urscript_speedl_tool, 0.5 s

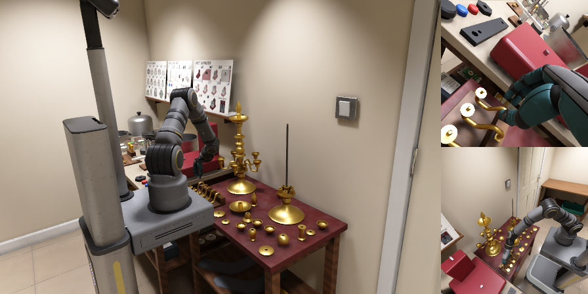R -142 582 1372, -8 100 2, -54 -6 84, 16, tips 13 25 104, 20 54 105, 5 54 106. Base. Camera 704, -2 31 95, 100 6 0

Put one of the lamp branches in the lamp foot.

speedl(in_tool([-0.007, 0.028, 0.050, 0.00, 0.00, -0.02]), a=5)
rq_move(203)
set_thumb([0.000, 0.000, 0.000])
set_index([0.000, 0.000, 0.000])
set_middle([0.000, 0.000, 0.000])
set_base([0.000, 0.000, 0.000])
